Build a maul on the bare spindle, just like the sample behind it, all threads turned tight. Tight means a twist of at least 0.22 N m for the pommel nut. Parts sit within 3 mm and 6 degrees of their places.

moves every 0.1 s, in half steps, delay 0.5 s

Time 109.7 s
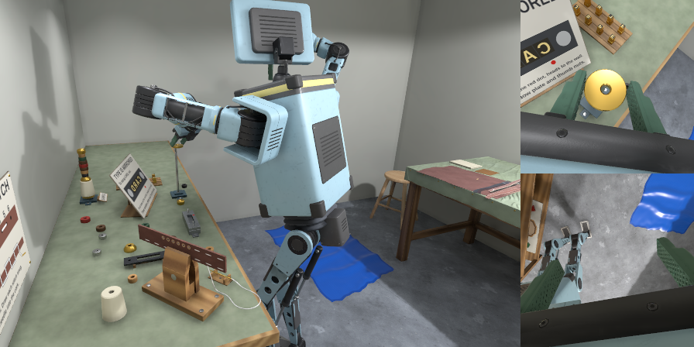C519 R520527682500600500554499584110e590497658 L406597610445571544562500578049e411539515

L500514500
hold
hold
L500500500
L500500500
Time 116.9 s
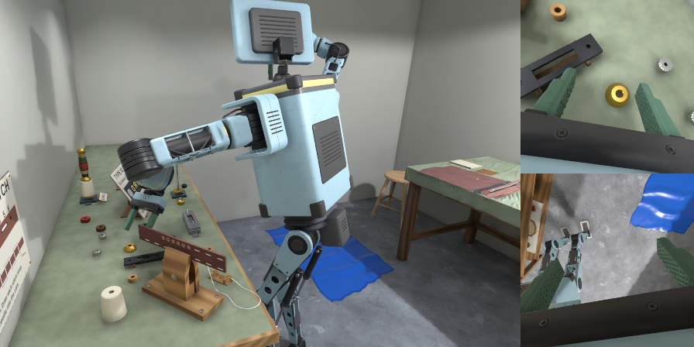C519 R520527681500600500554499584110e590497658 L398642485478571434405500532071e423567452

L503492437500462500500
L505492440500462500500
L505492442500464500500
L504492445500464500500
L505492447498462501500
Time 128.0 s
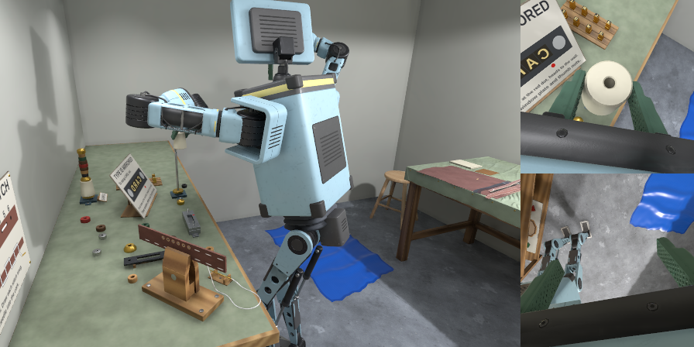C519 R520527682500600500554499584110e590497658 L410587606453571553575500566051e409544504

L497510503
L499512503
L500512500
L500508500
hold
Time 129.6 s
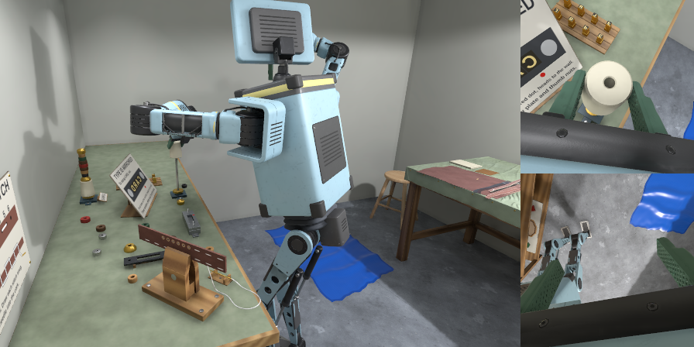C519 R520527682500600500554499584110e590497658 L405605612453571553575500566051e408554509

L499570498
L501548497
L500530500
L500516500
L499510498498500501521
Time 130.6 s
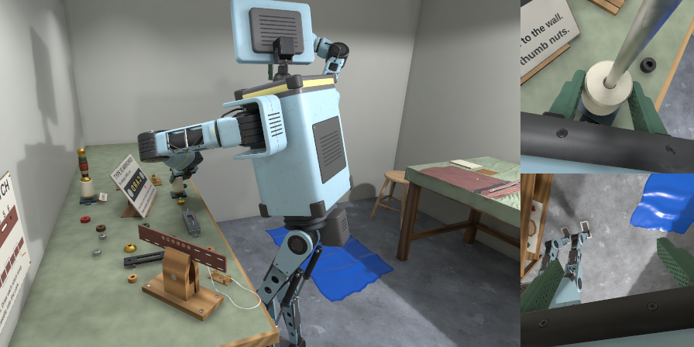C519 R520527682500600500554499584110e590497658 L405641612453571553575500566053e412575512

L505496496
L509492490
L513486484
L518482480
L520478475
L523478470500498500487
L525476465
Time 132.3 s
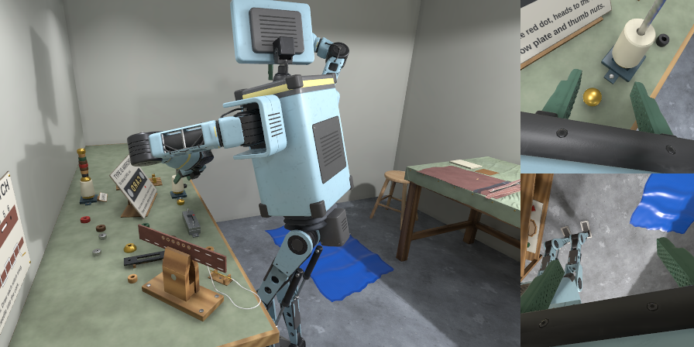C519 R520527682500600500554500584110e590497658 L415634583445571545563500578059e411575491

L483508384500462500500
L481504385500464500500e524484429
L483500384498464501500e526478430
L483498384500462500500e531476430
L482496382500462500500
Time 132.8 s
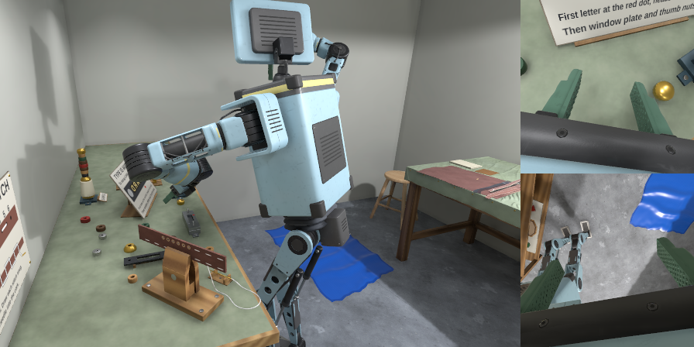C519 R520527682500600500554500584110e590497658 L409643553433571522532500595059e415578473

L481496385500462500500
L479494390500462500500
L479498401500466500500
L480502420498472501500
L482506443498480501500
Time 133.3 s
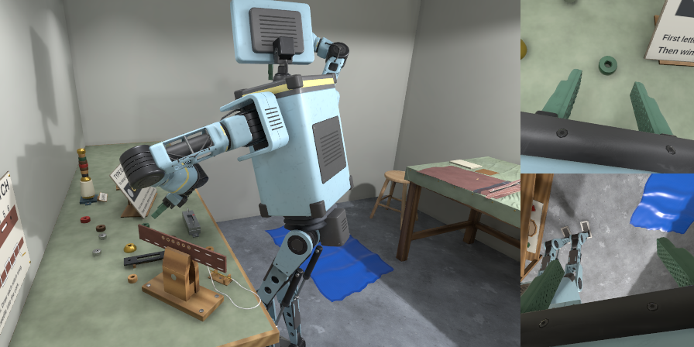C519 R520527682500600500554500584110e590497658 L404643522429571498497499600059e423572453

L487510466500488500500
L492508486
hold
L500500500
hold
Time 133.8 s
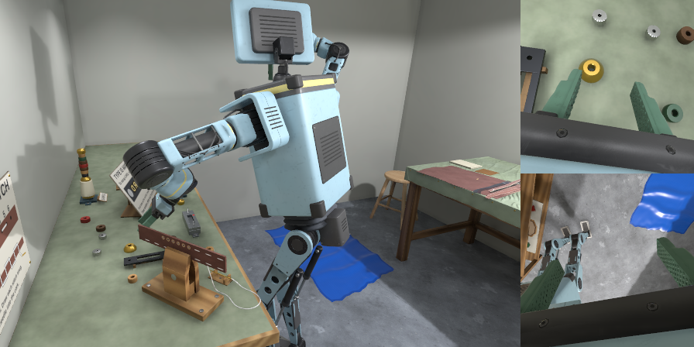C519 R520527682500600500554500584110e590497658 L398643496433570477467500594059e432566441

L498504501
L489526498
L481548495
L477554492
L480546493
L485532495
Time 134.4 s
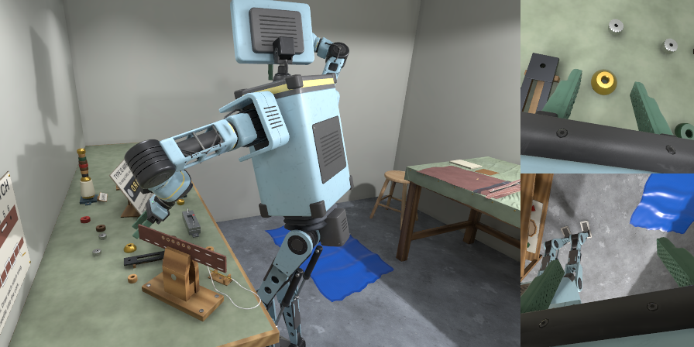C519 R520527682500600500554499584110e590497658 L396644493434571475464500593059e432566440

L490520497
L495510498e494498507
L497506499
hold
hold
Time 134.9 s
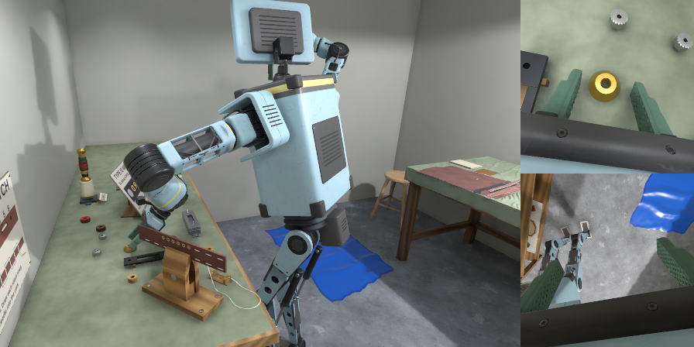C519 R520527682500600500554499584110e590497658 L391656491434571475464500593059e430570444

L502498499500500500470
hold
L500500500
hold
hold
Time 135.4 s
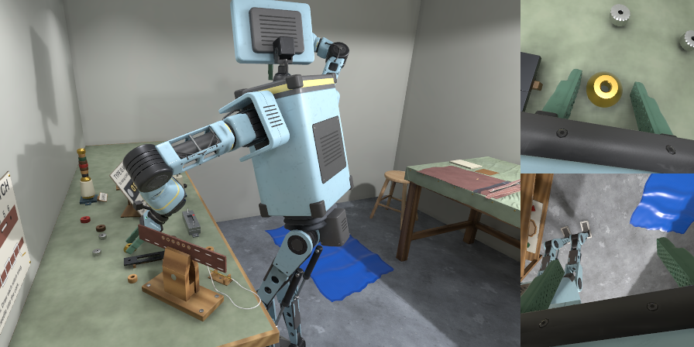C519 R520527682500600500554499584110e590497658 L390658491434571475464500593059e429570445

hold
L501488513500504500500
L502474527499508498500
L506462549500516500500
L510456569500524500500
L511454584500530500500
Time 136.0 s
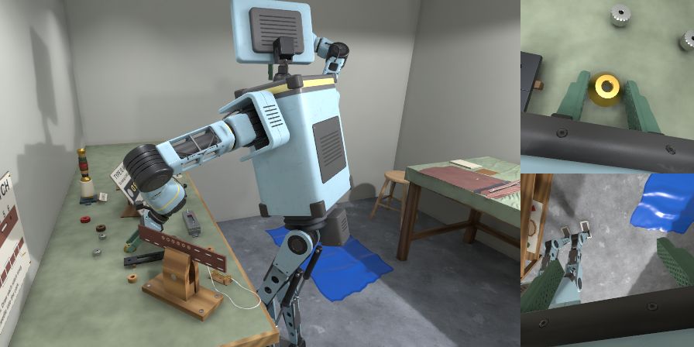C519 R520527682500600500554499584110e590497658 L391658491434571475464500593041e429570445

L511452594500532500500
L510450599500534500500
L512450598500534500500e473494534
L512448598500536500500
L512448598500536500500
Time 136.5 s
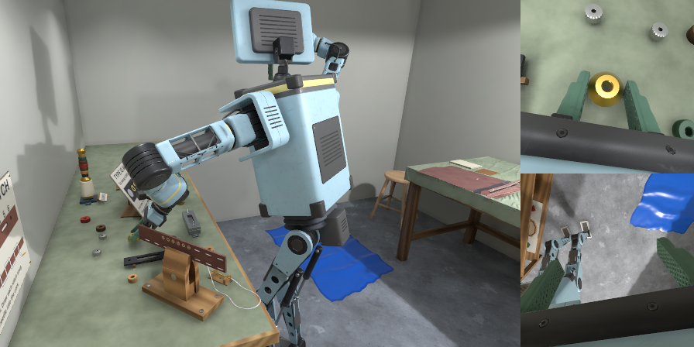C519 R520527682500600500554499584110e590497658 L392649503431571484478500598041e427569446

L512446598500534500500
L513446596500534500500
L515446595500532500500
L517446594502530499500e473478553
L518444596502528499500
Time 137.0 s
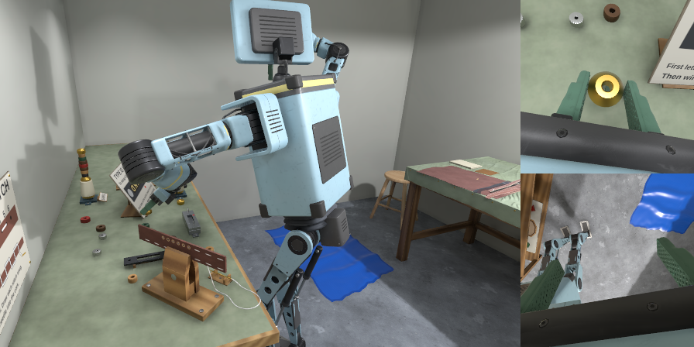C519 R520527682500600500554499584110e590497658 L396636530430571507510500599041e421568456

L519446593500526500500
L522450590500522500500
L523448592500520500500
L525446593500516500500
L527450591503514501500
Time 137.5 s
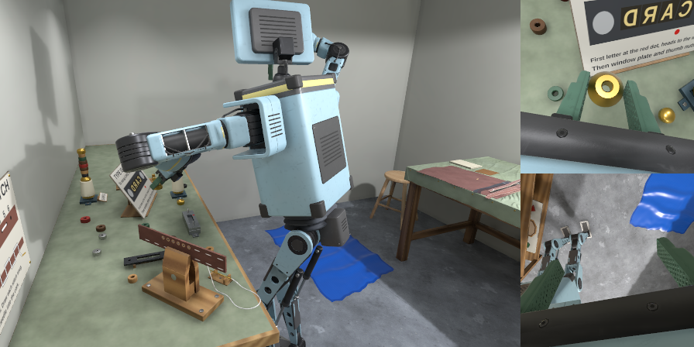C519 R520527682500600501554499584110e590497658 L400621556435571528540500592041e413564470

L527450592503512501500e490472585
L526452589500510500500e497470587
L521458582500508500500e503476578
L516466569
L508482548500504500500
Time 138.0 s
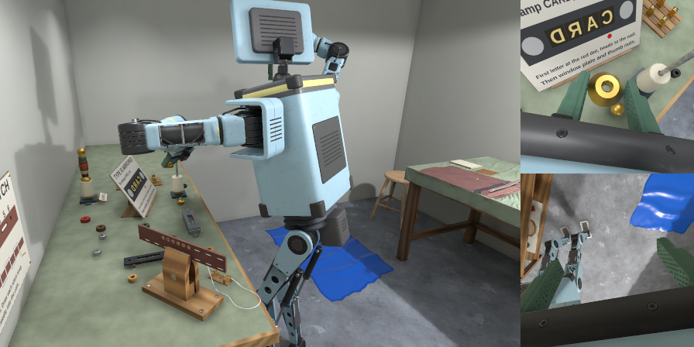C519 R520527682500600501554499584110e590497658 L407607581442571539556500583041e408559490

L500488534
L498496518
L500498504
hold
hold
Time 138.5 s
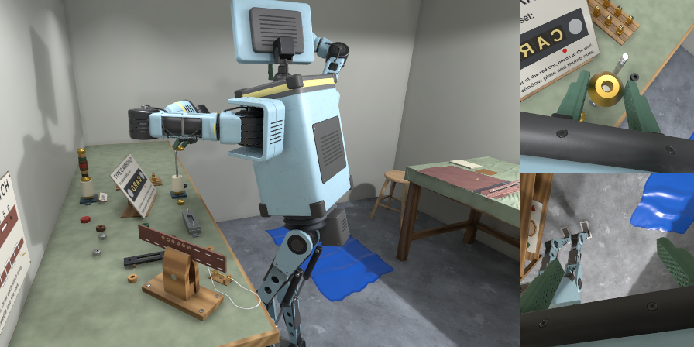C519 R520527682500600500554499584110e590497658 L413596602445571543562500579041e409553510

L487502510
L474504521
L469508525
L470510522
L478508515
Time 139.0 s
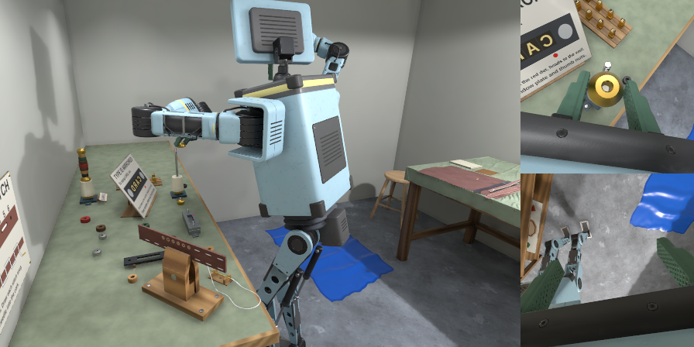C519 R520527682500600500554499584110e590497658 L412595605445571544563500578041e409553511

L490506506
L495508504
L499512503
L499512503
L500512500
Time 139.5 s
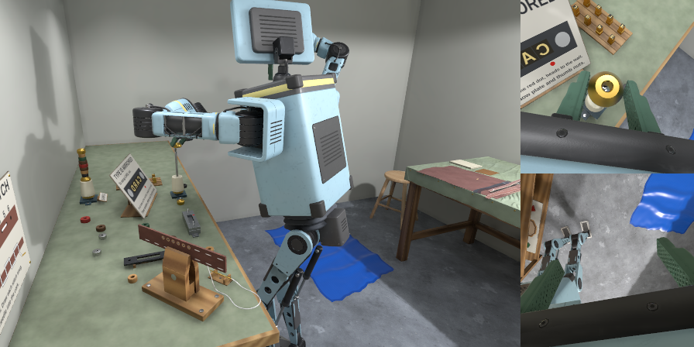C519 R520527682500600500554499584110e590497658 L406597611445571544562500578041e409554514

L500508500
hold
hold
L501516497
L501534497
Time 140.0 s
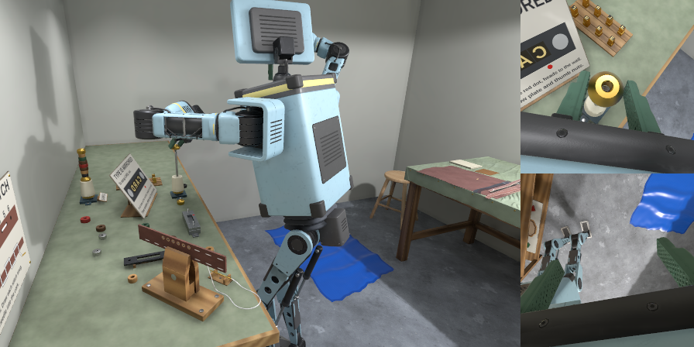C519 R520527682500600500554499584110e590497658 L404600612445571544563500578041e409556514

L500554500
L500570500
L500584500
L500588500
L500580500
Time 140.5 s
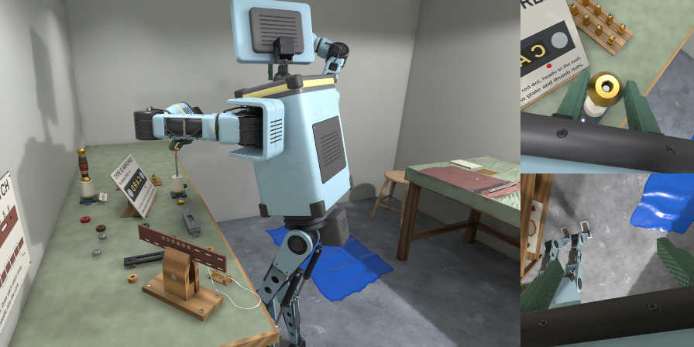C519 R520527682500600500554499584110e590497658 L405604611445571544563500578041e409558514

L500560500
L500542500
L502526499
L500514500
L500508500500500500517
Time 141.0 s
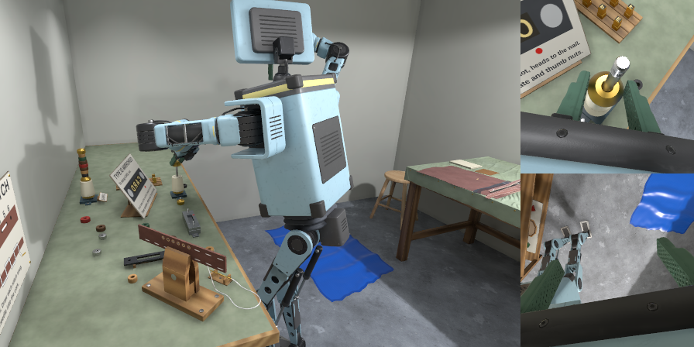C519 R520527682500600500554499584110e590497658 L405624612445571544563500578041e411570515

Le498494501
hold
hold
hold
hold
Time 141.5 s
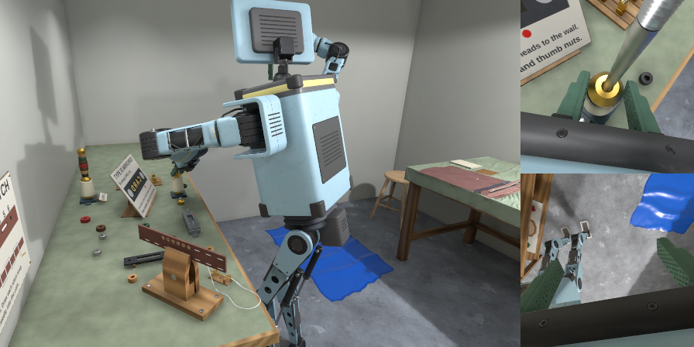C519 R520527682500600500554499584110e590497658 L405633612445571544563500578041e412574516

L505496496
L510490492
L516484487
L522480485
L528474485500498500500
L533470491499494498485
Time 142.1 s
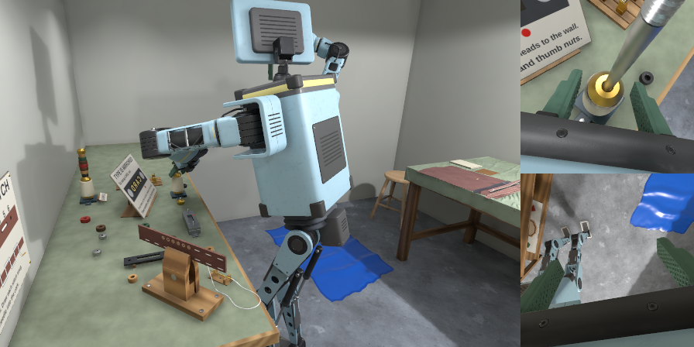C519 R520527682500600500554499584110e590497658 L405633611445571544563500578058e412573516

L537478522496484495500
L536488555495474493500
L531504569497472497500
L525522570500474500500
L510540571502474506500
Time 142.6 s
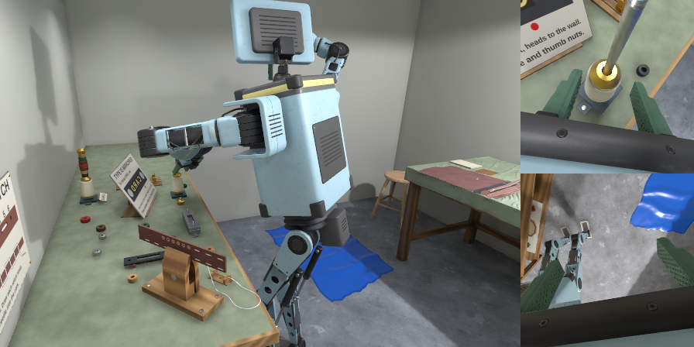C519 R520527681500600500554499584110e590497658 L411627608445571543561500579057e411571515

L494554569503476507500
L479560555502484506500
L468556540501492504500
L470544522
L480530510
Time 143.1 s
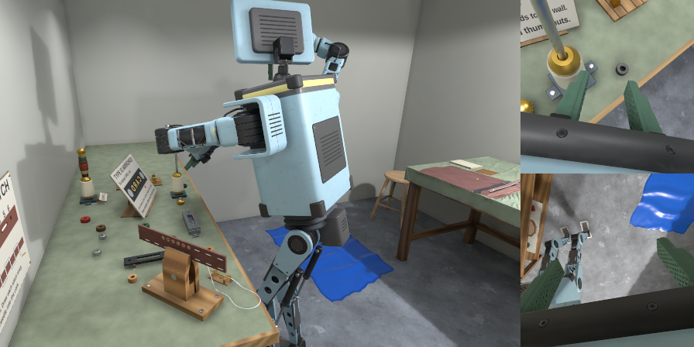C519 R520527682500600500554499584110e590497658 L418630625437573527540500592043e422576540

L489516504502500499500
L496506501
hold
L500500500
L498504501
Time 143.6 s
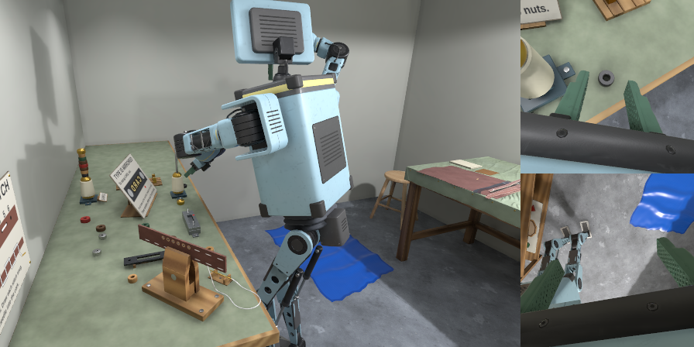C519 R520527682500600500554499584110e590497658 L413643635433571522532500595043e432583550

L488526509
L478552515
L477556513
L478546509
L484532504
L490520502
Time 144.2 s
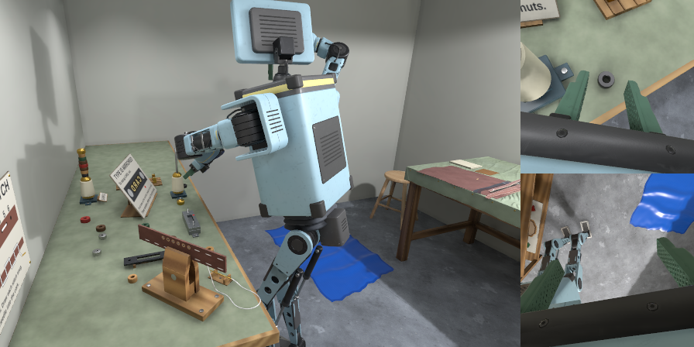C519 R520527682500600500554499584110e590497658 L412645635433571523532499595043e434584550

L494510500
L496504501
L501502502
hold
L500500500498500501470
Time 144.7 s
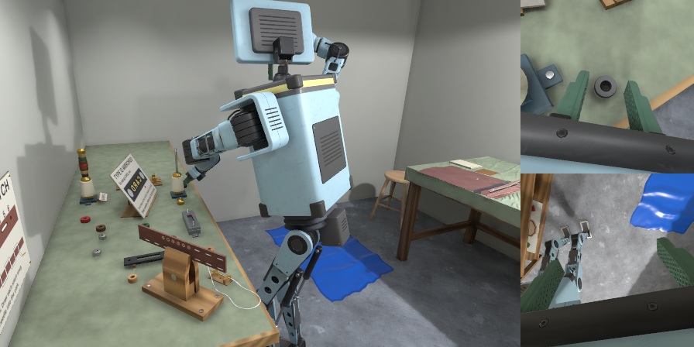C519 R520527682500600500554499584110e590497658 L407657638433571523532500595043e440589553

hold
hold
hold
hold
hold
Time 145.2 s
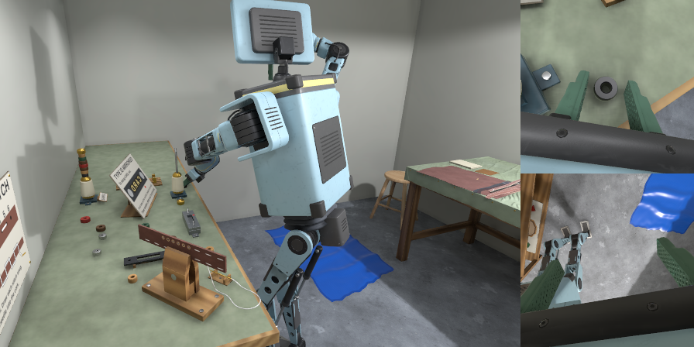C519 R520527682500600500554499584110e590497658 L406658638433571523532500595043e441590554

L504484499
L509466496501500502500
L517446493e467470487
L524434489501502502500e461464483
L528422485501506502500e458460475
L532416477501508502500e457458472
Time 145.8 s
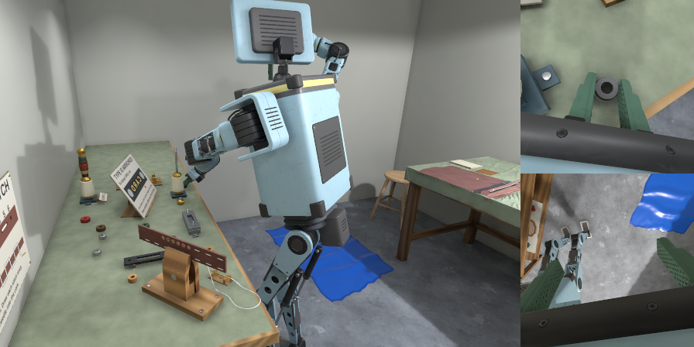C519 R520527682500600500554499584110e590497658 L406658638433571522532501595026e440589554

L531416469500510500500
L526418462499514498500
L518418457499518498500
L513422450497520499500
L506426444497522497500
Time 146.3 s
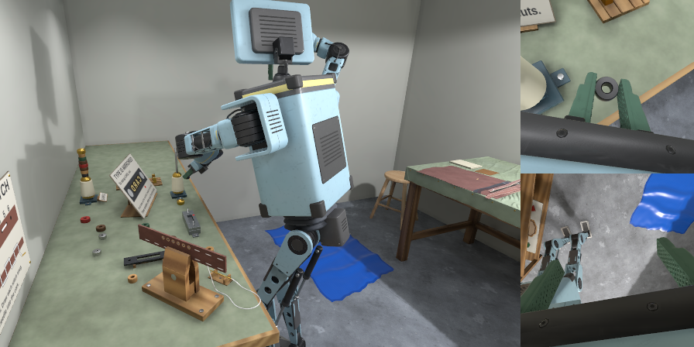C519 R520527682500600500554500584110e590497658 L412640635432569525535500594026e429579548

L501428442499522496500
L494426440499518496500
L488428442499514498500
L483434451500510500500
L482446460500508500500
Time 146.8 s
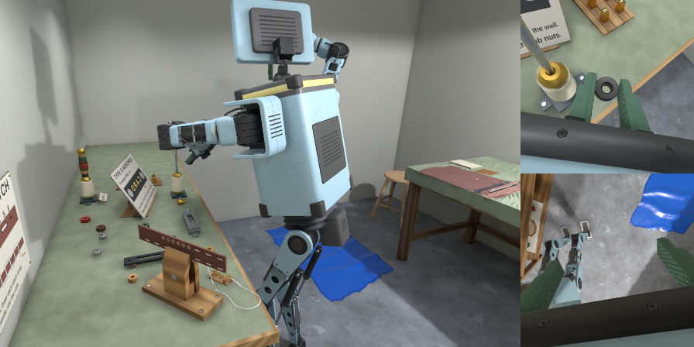C519 R520527682500600500554500584110e590497658 L418618623438570535549500587026e417568533

L481464478
L481480490500502500500
L489492498
L496496500
hold
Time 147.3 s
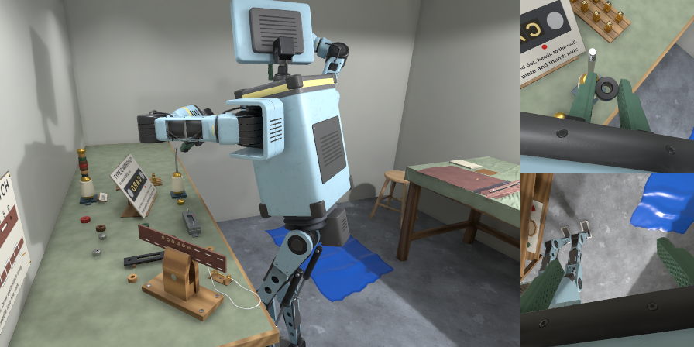C519 R520527681500600500554500584110e590497658 L415600608444571543561500579026e409557514

hold
L487504510
L474506521
L471508524
L474508521
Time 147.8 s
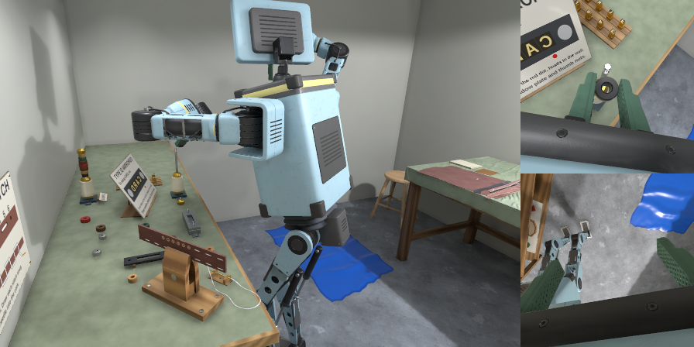C519 R520527682500600500554500584110e590497658 L412595606445571544562500578026e409556512

L482510514
L490510508
L495510504
L498510501
L498514501
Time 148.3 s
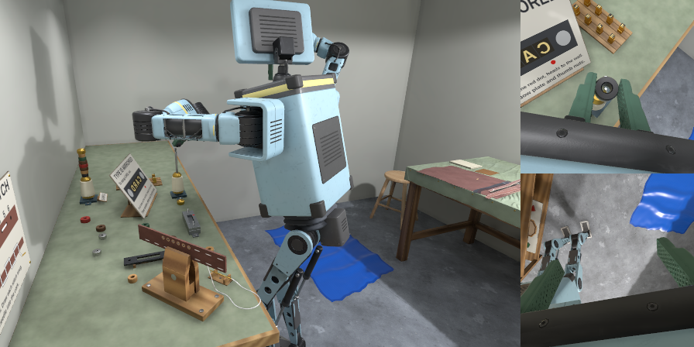C519 R520527682500600500554499584110e590497658 L407597610445571544562500578026e409557514

L500514500
L500508500
hold
hold
L500514500e500500500
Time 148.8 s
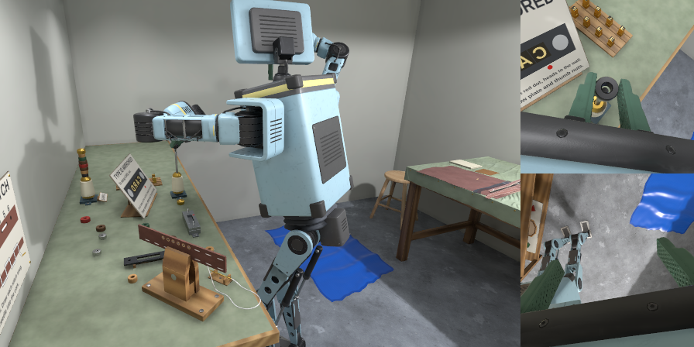C519 R520527682500600500554499584110e590497658 L404600612445571544562500578026e409558514

L500530500
L500548500
L500562500
L500574500
L500578500
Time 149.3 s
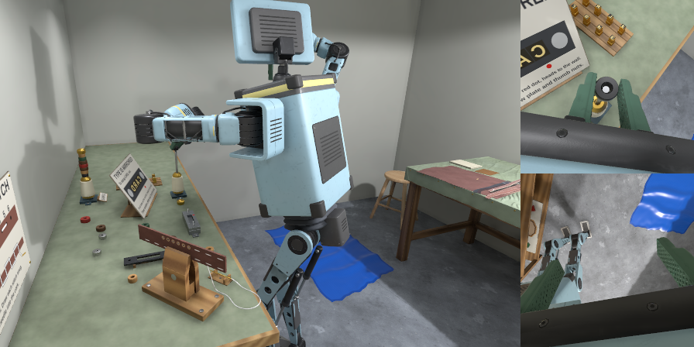C519 R520527682500600500554499584110e590497658 L404601612445571544562500578026e409559514

L500568500
L500554500
L500536500
L501524497
L500510500
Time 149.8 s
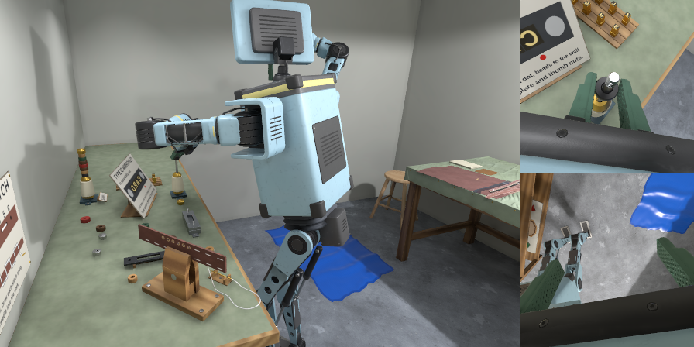C519 R520527682500600500554499584110e590497658 L404617612445571544562500578026e411568515

L500506500500500500517
hold
L500502500
hold
hold
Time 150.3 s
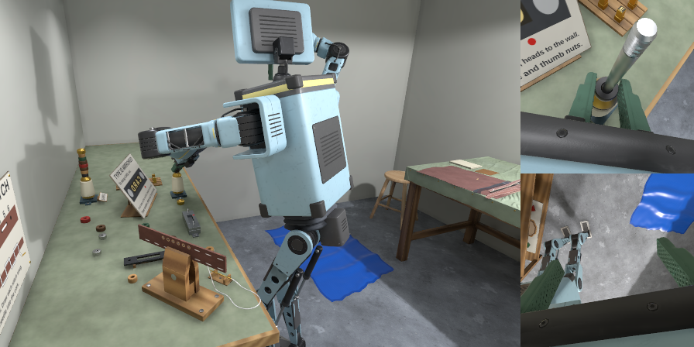C519 R520527682500600500554499584110e590497658 L404628612445571544562500578026e412573515

hold
L505496496
L510492492500498500500
L511486489500492500500
L512486487501488502500
L512486487500488500500
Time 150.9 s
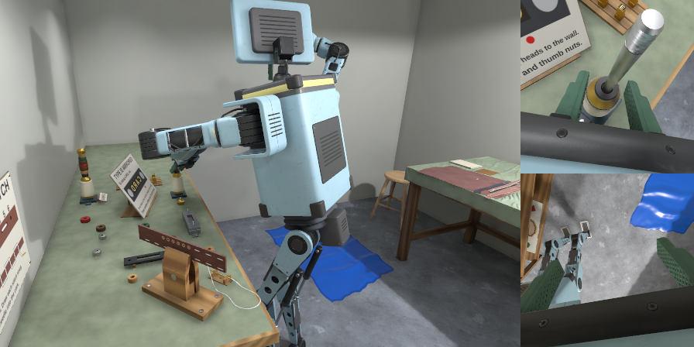C519 R520527682500600500554499584110e590497658 L404629612445571544562500578043e412573515

L512488487498486501504
L510486487498482501500
L510488487500482500500
L511488485500480500500
L512490482500476500500
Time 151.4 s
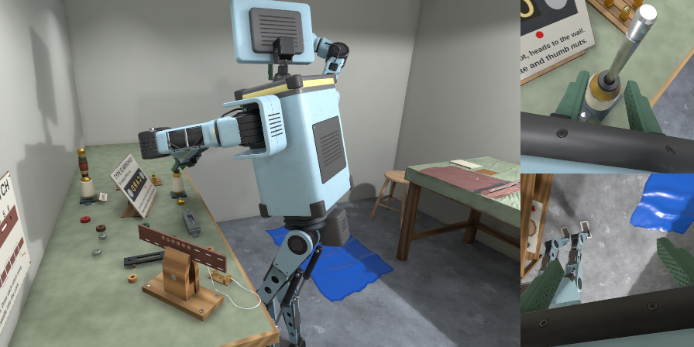C519 R520527682500600500554499584110e590497658 L407626609442571540557500582043e412573515

L512488482500474500500
L514486480500472500500
L516486475500468500500
L517488472500466500500
L516488470500464500500e508496527
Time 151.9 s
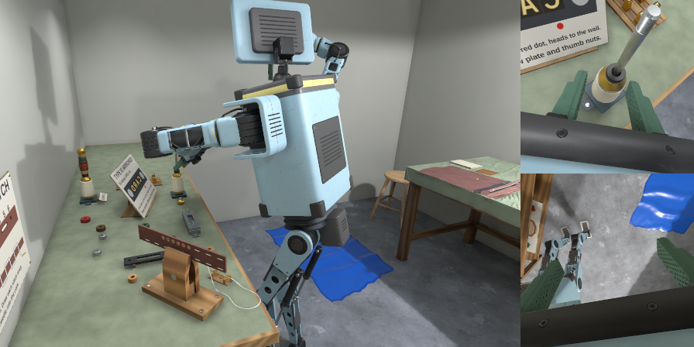C519 R520527682500600500554499584110e590497658 L410622605435571529540500592047e413573519

L517488467500462500500e505478530
L519490467500462500500e503468531
L519494465498464501500e504466526
L520494462500464500500e504456526
L522492462500462500500e503446525
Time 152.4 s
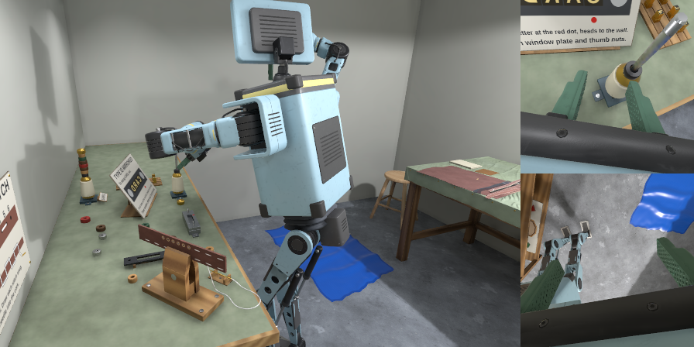C519 R520527682500600500554499584110e590497658 L414619598430571508511500599047e415574525

L522496457500462500500e502446523
L523498455500462500500e503452518
L526502451500462500500e502462512
L527502449500462500500e502470506
L528506446500464500500e500474500
